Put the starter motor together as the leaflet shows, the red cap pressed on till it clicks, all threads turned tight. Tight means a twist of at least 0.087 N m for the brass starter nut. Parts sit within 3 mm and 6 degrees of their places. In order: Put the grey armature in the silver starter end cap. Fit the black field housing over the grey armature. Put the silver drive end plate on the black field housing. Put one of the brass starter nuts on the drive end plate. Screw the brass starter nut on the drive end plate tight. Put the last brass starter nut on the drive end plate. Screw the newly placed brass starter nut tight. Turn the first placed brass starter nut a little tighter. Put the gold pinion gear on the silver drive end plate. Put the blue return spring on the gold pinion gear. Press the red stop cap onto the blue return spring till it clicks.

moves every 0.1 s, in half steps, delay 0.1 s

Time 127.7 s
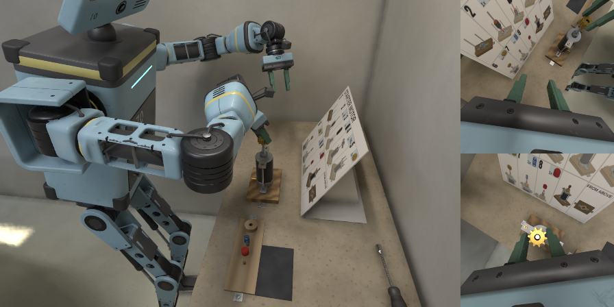C535 R514622445539589523549500413036e480574357 L536606504508586450401500485043e466578567

R500538500
R497526500
R497518500
R500510500
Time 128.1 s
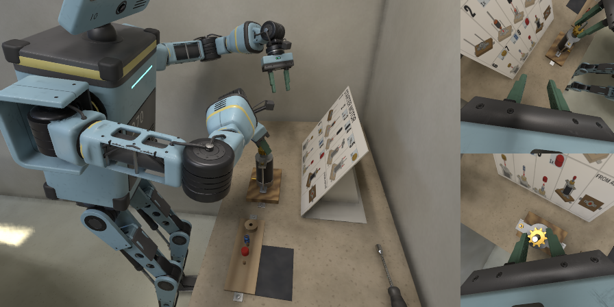C535 R514631445539589523549500413036e479580357 L536607504508586450401500485043e466578567

hold
hold
hold
R500504500501500501511
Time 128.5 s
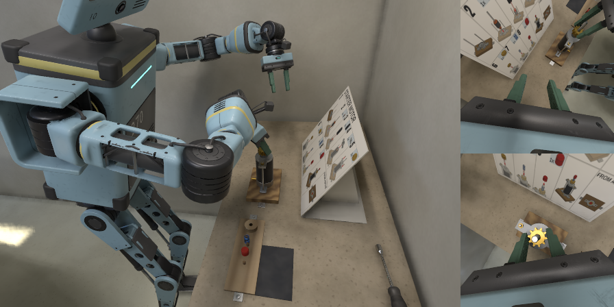C535 R514631445539589523549500413036e479580357 L535607504508586450401500485043e466578567

R500502500
hold
hold
hold
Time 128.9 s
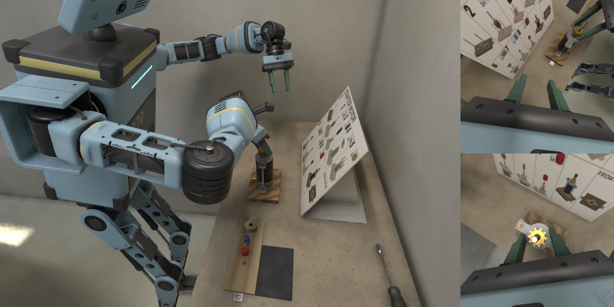C535 R514632445539589523549501413047e479580357 L536607504508586450401500485043e466578567

hold
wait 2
R481482488e499484486
R462470473500502500500e494476471
R460480455500512500500
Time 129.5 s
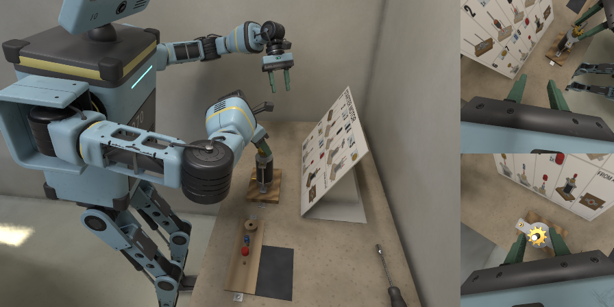C535 R512630444539589523549501413047e479579355 L536607504508586450401500485043e466578567

R468498441500522500477
R476518432499530501500
R481528426499534501500
R482532424500534500500
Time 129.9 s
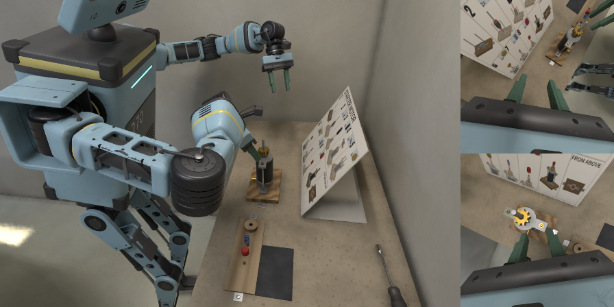C535 R505629432542589517536501407030e475579346 L536607504508586450401500485043e466578567

R482532424500534500500
R482532424500536500500e470514459
R481532423499536499500e467512459
R482532424497534500500e466514460
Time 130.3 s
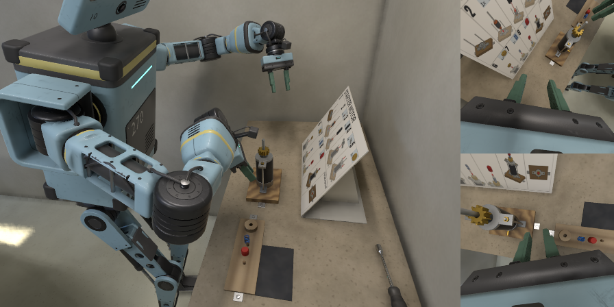C535 R501636415545589505510501400024e468583336 L536607504508586450401500485043e466578567

R481532423499536501500e461514459
R478538417500534500500e455516454
R478540415500532500500e450514451
R481540426500534500500e457514464
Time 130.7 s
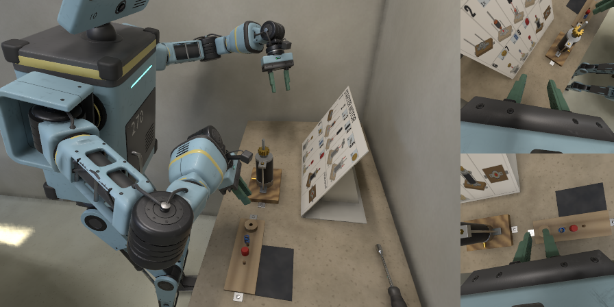C535 R497643398545589493483501401024e459586326 L536607504508586450401500485043e466578567

R486538441500532500500
R491544465499522501500
R495546485
R498528496499502499500
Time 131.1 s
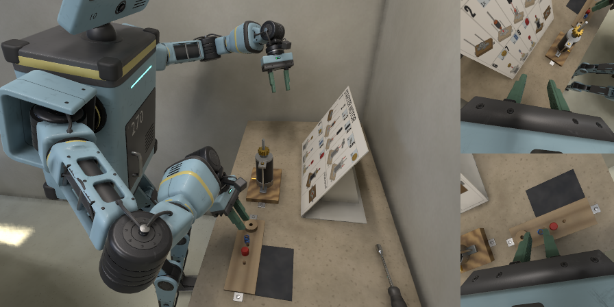C535 R494653385542589483462500408024e452590320 L535607504508586450401500485043e466578567

hold
R500500500500500500500
hold
R503502500
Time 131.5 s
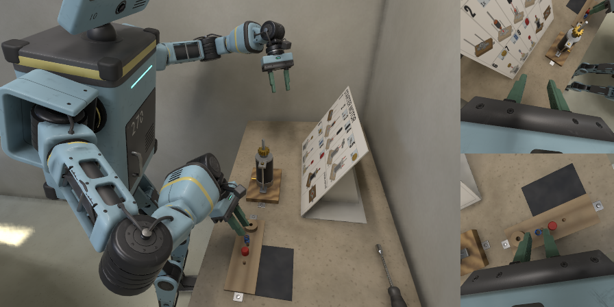C535 R493656384542589483461500408024e451592321 L536607504508586450401500485043e466578567

R507516498500492500500
R508530497500484500500
R510536495500486500500
R511532497
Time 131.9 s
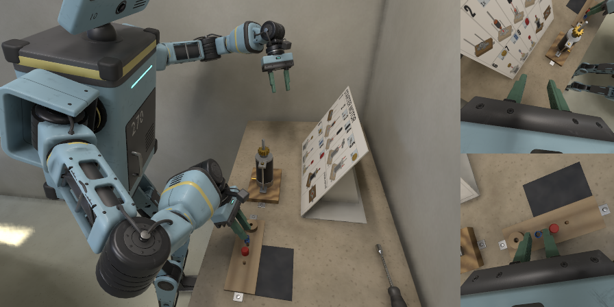C535 R495661383543589485468500405024e450592320 L536607504508586450401500485043e466578567

R506524500
R501512501
hold
hold
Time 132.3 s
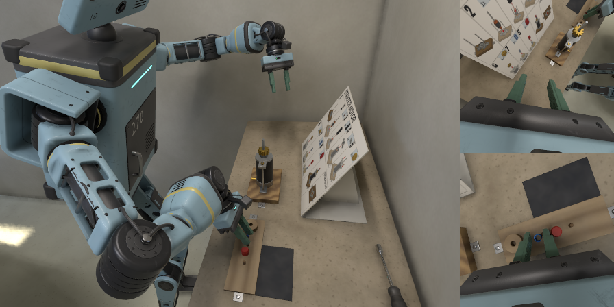C535 R496665383543589486469500405024e450594321 L536607504508586450401500485043e466578567

R500502500500500500476
hold
R500500500
hold
hold
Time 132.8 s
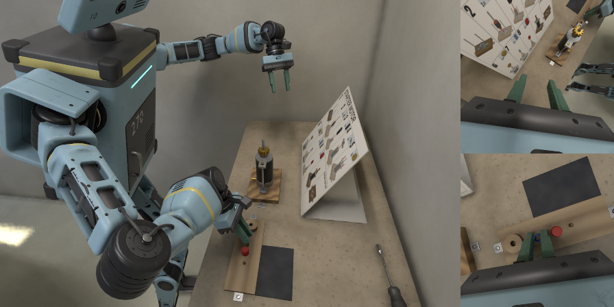C535 R496665383543589486469500405014e450594321 L536607504508586450401500485043e466578567

hold
R500472500e507482495
R501444501e510470492
R505430518500492500500e515468498
R510428539500482500500
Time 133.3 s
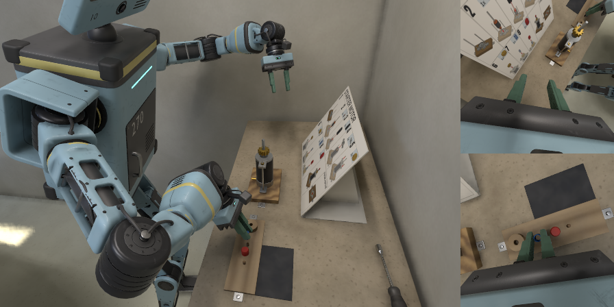C535 R496657384543589487470500405014e451589320 L536607504508586450401500485043e466578567

R517430559500472500500
R520436570499468501500
R520438576500466500500
R519438577500466500500e544468535
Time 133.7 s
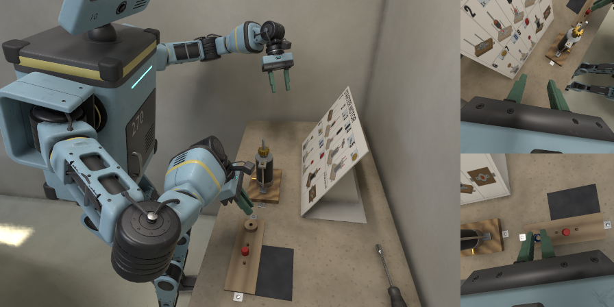C535 R499644395545589494487500401014e458585324 L536607504508586450401500485043e466578567

R519438574500466500500e541462538
R520438576501466501500e540464539
R518440576501466501500e537466539
R518440576500466500500
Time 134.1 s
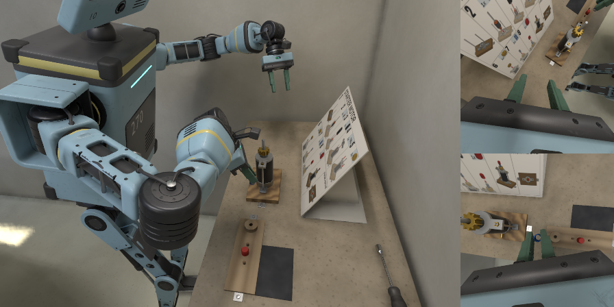C535 R503630412545589506513500401014e467578332 L536606504508586450401500485043e466578567

R520436576501466499500
R518440576501468501500
R516450574500470500500
R517466573501472499500
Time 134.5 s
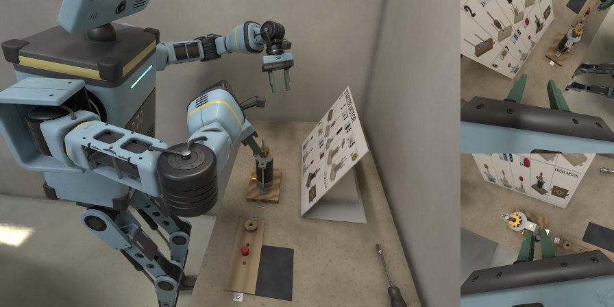C535 R507617429541589518538501408014e475571343 L536607504508586450401500485043e466578567

R516490563
R512508546500496500500e516498542
R507510525500498500500
R503502508
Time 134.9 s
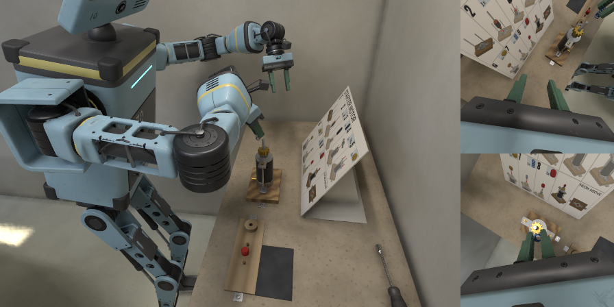C535 R511613443539589523550501413014e480569354 L536607504508586450401500485043e466578567

hold
hold
R504504501
R510506504
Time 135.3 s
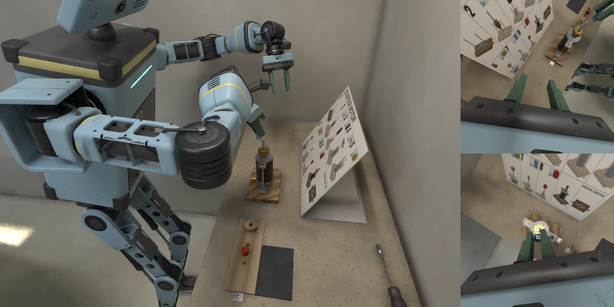C535 R511614443539589524550501414014e480569354 L536607504508586450401500485043e466578567

R513504506
R515504508
R512504505501500499500
R507506504
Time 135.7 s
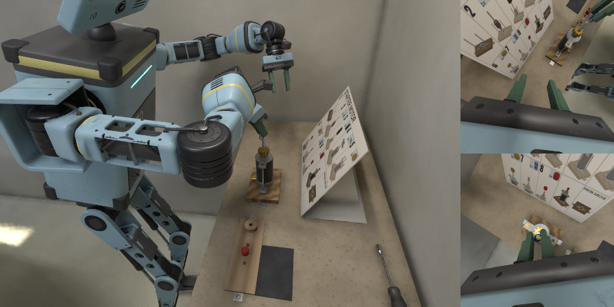C535 R513615445539589523550501414014e480569356 L536607504508586450401500485043e466578567

R504508501
R500510500
R500512500
R500512500
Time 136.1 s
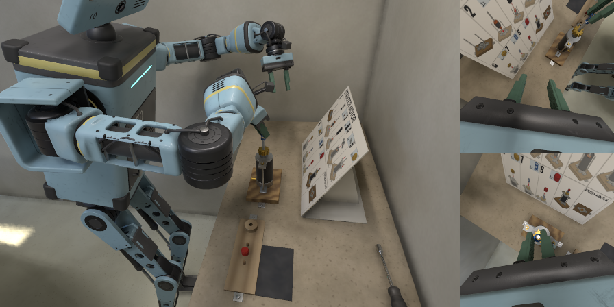C535 R514616445539589524550501414014e480571356 L536607504508586450401500485043e466578567

R500508500
hold
hold
hold
R500518500
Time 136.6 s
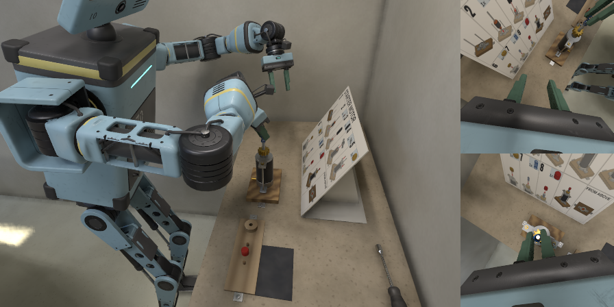C535 R514618445539589524550501414014e480572356 L536607504508586450401500485043e466578567

R500534500
R500534500
R500522500
R499516499
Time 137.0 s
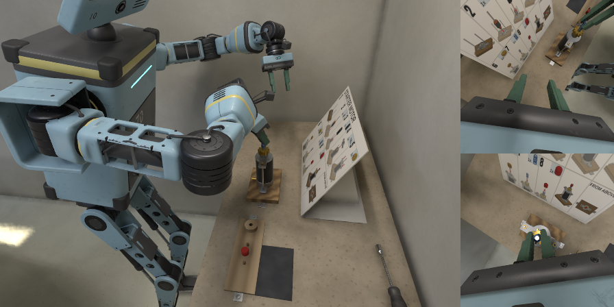C535 R514624445539589524550501414014e480575356 L536607504508586450401500485043e466578567

R500514500
R500508500
hold
hold
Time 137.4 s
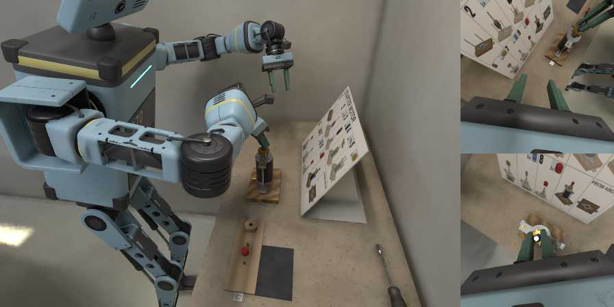C535 R514626445540589524550501414014e480576356 L535606504508586450401500485043e466578567

hold
R500504500500500503513
R500502500
hold
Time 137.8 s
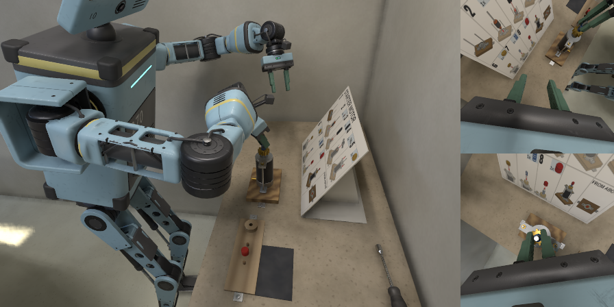C535 R514626445539589524550501414021e480576356 L535607504508586450401500485043e466578567

R499496501
hold
hold
hold
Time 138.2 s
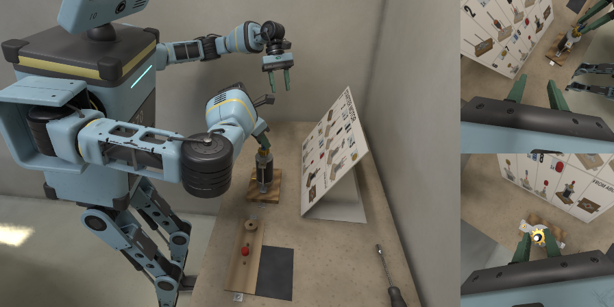C535 R514626445538589524550502414027e480576356 L536607504508586450401500485043e466578567

hold
R481484488
R463470472
R461482448
R464506429500498500508e470496426
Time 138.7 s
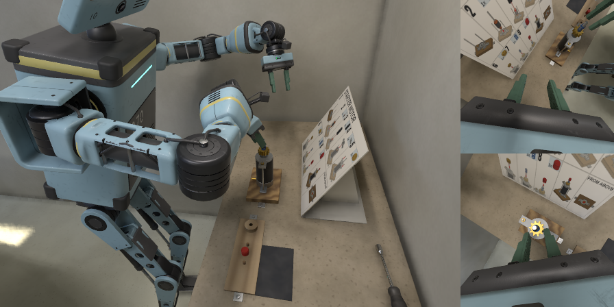C535 R509622441539589524551501414027e479574353 L536607504508586450401500485043e466578567

R469526415500496500500
R476534410500496500500
R479540410500496500500
R479542410499496501500
